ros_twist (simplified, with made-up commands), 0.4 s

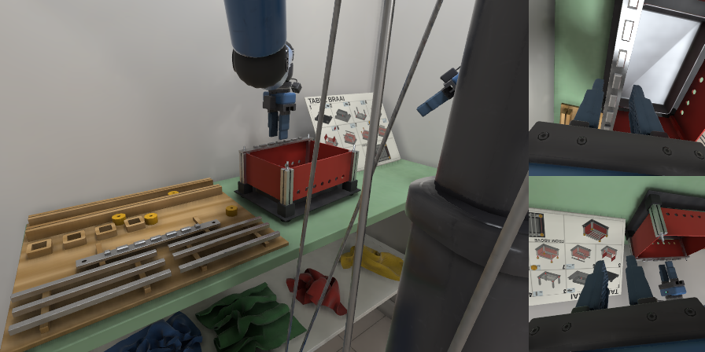R 432 -361 251, 47 53 -70, -75 66 0, 26. L 552 32 174, 1 0 -100, -90 -44 -1, 36. Base. Camera -283 260 362, 91 -20 -35, -22 -98 0

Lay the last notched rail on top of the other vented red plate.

right_twist: {linear: {x: 0.000, y: 0.000, z: 0.000}, angular: {x: 0.00, y: 0.00, z: 0.00}}
right_gripper: {position: 0.026}
left_twist: {linear: {x: -0.039, y: 0.065, z: 0.031}, angular: {x: 0.00, y: 0.00, z: 0.00}}
left_gripper: {position: 0.036}
cmd_vel: {linear: {x: 0.000, y: 0.000}, angular: {z: 0.000}}
